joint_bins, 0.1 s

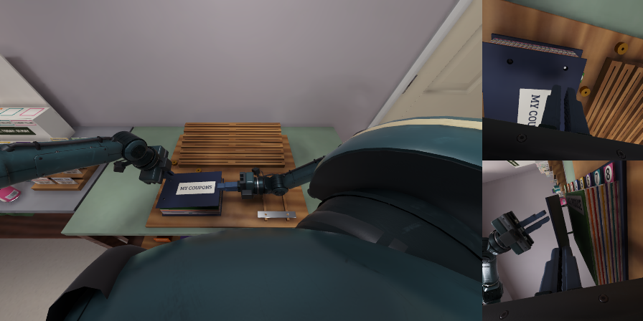R joints 31 63 -88 98 44 39 94, 398 -172 95, 58 81 -7, -4 -6 -100, 2. L joints 95 4 -125 74 103 -43 -59, 526 -38 129, 17 -23 -96, 79 -56 27, 7. Torso joints 485. Base. Head -35 49. Camera 93 -45 610, 54 -38 -75, -58 -81 0

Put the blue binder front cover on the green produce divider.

128 127 128 126 127 129 128 0 128 128 128 128 128 128 128 20 128 128 128 128 128 128
